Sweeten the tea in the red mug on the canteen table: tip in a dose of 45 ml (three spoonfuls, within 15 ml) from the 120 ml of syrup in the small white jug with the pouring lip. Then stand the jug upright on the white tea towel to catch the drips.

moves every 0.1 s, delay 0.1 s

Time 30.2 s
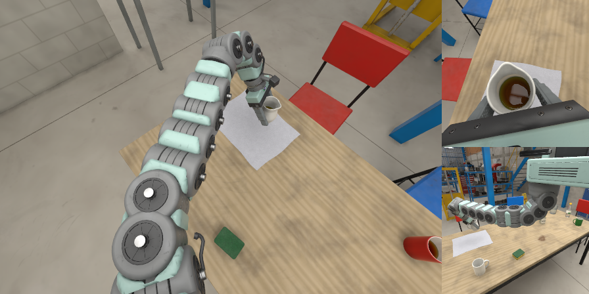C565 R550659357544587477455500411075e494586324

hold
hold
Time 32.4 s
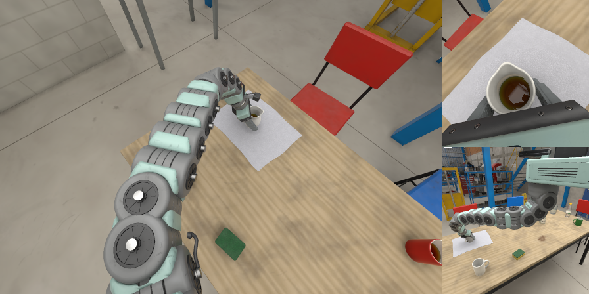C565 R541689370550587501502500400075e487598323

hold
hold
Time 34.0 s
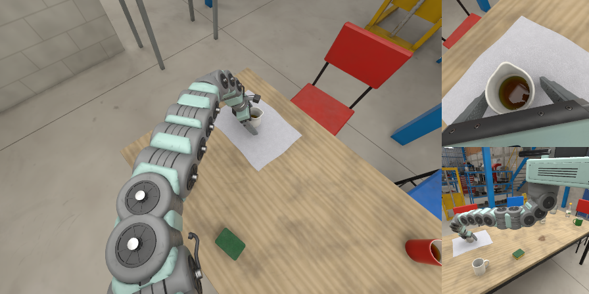C565 R540689369550587501502500400110e486597323

R484469500
R480463501
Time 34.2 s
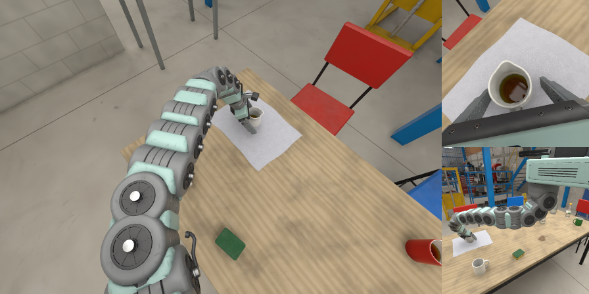C565 R539686369550587500502500400110e485595323

R479460501e481467496
R482460500e481476494
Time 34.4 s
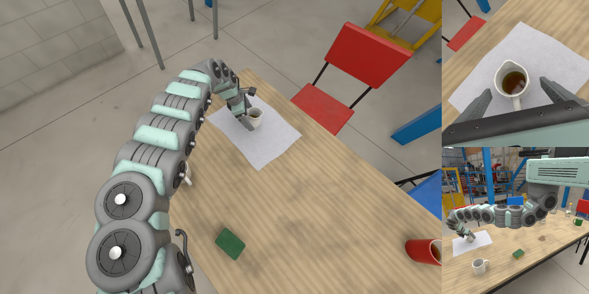C565 R534679369549587501502500400110e482587323

R485460500e480485491
R489464498e481496491
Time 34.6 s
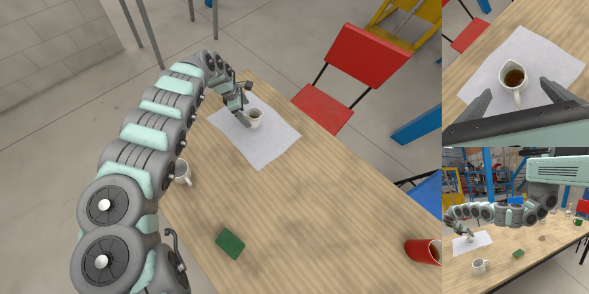C565 R530671369549587501502501400110e478582321

R492468500e486497494
R495479502e491497498
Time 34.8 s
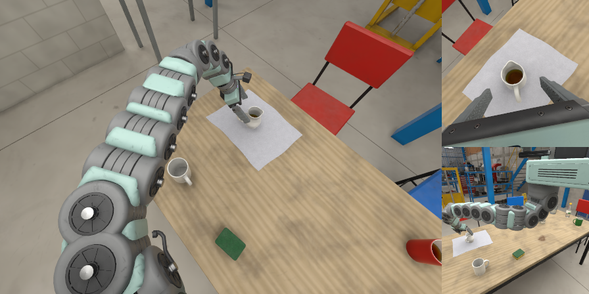C565 R527661369549587501502500400110e473579319

Re497501501
hold
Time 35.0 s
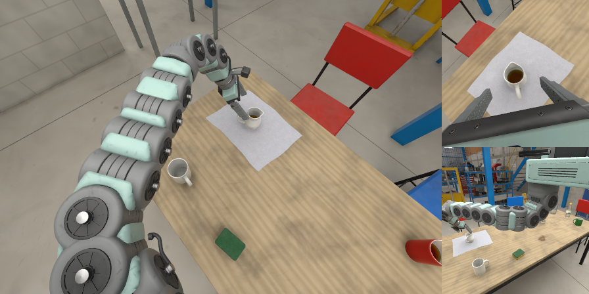C565 R526657369549587501502500400110e472578318

R501500499
hold
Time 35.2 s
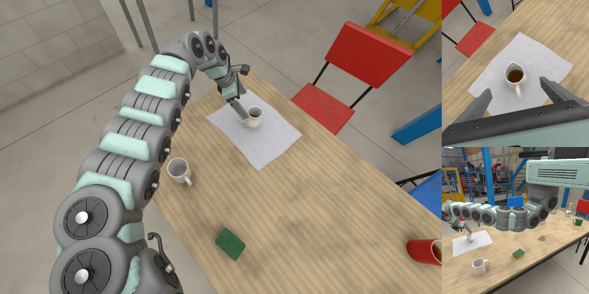C565 R526656369549587501501500400110e472577319

hold
hold
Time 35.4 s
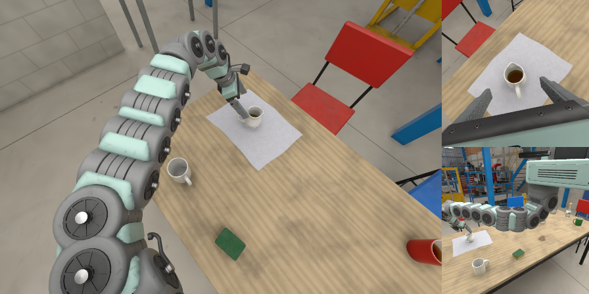C565 R526656369549587500501500400110e472577318

hold
hold
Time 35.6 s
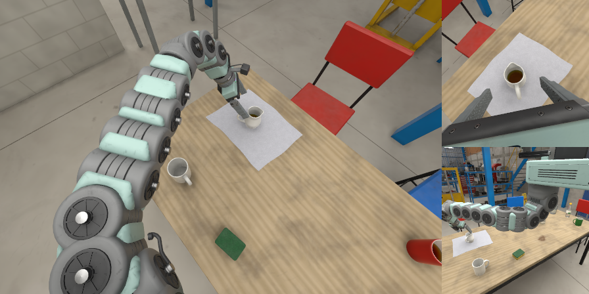C565 R526656369550587500501500400110e472577319

hold
hold
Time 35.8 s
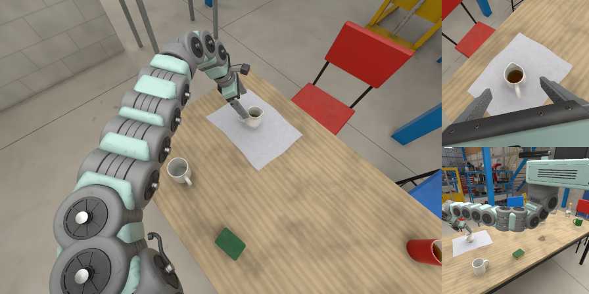C565 R526656369550587500501500400110e472577319

hold
hold
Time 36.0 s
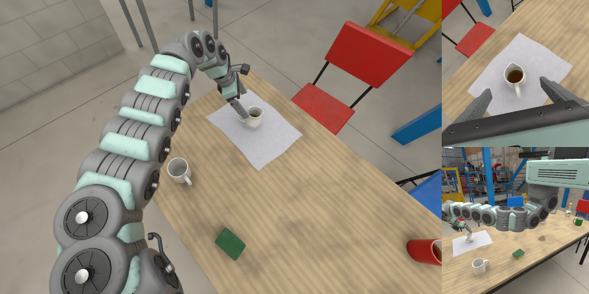C565 R526656369550587500501500400110e472577319

hold
hold
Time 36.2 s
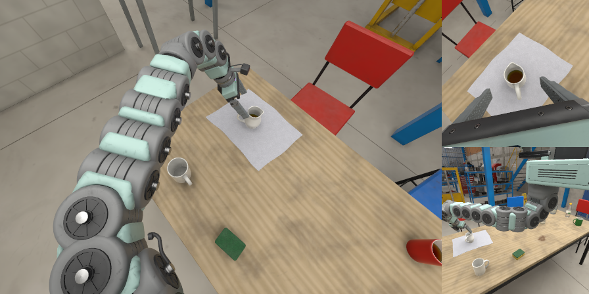C565 R526656369550587500501500400110e472577319

hold
hold
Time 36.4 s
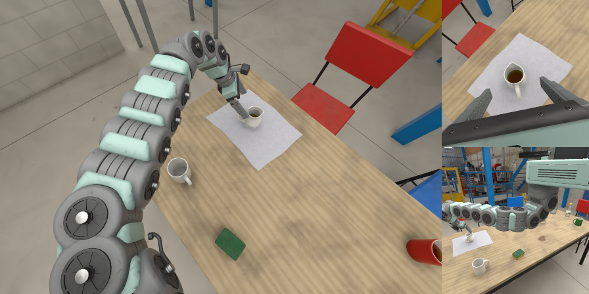C565 R526656369550587500501500400110e472577318

hold
hold
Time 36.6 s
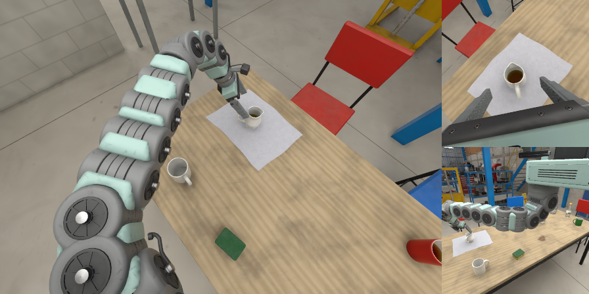C565 R526656369550587500501500400110e472577318

hold
hold
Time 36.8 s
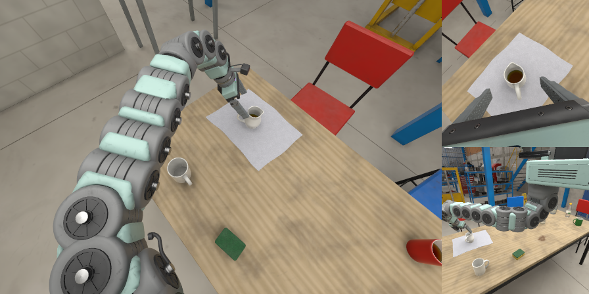C565 R526656369550587500501500400110e472577318

done
